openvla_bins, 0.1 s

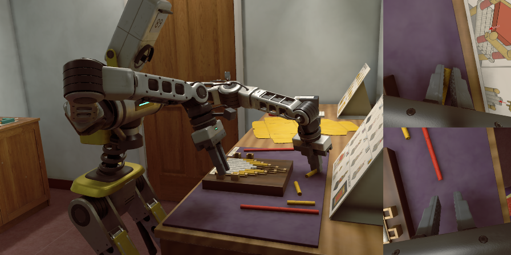R 83 108 962, 38 92 8, -38 23 -90, 21. L 413 133 1206, 31 85 44, 68 13 -72, 11. Base. Camera 457, -6 -97 -23

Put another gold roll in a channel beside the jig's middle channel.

130 126 127 128 128 128 50 128 126 127 128 128 128 22 128 128 128
